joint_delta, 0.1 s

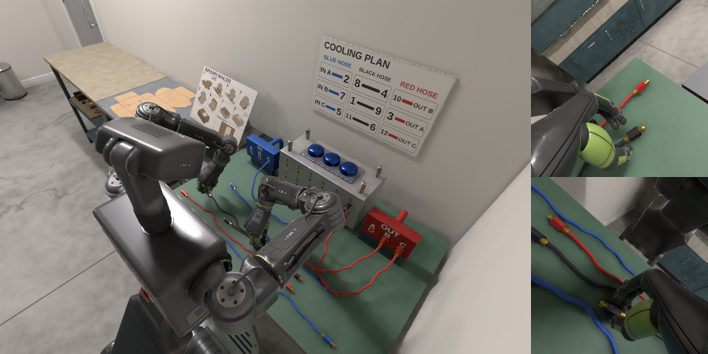R joints 92 2 -118 83 -53 80 61, 340 -5 14, 6 -7 -100, -99 -16 -5, 10, tips 15 35 124, 24 60 125, 6 59 124, -10 42 56, -22 42 51. L joints 101 52 -122 103 -71 95 38, 353 319 54, 7 7 -100, 98 -16 6, 31, tips 15 -24 124, 23 -70 125, 6 -70 125, -10 -40 66, -21 -39 59. Torso joints 448. Base. Camera -85 -413 922, 52 49 -70, 70 -72 2

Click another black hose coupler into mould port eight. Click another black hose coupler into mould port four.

R498500497498495496498490t504529487i497485494m499489495r500500500l500500500 L498501500504495498494501t500500500i500499500m500499500r500500500l500500500 B500500500
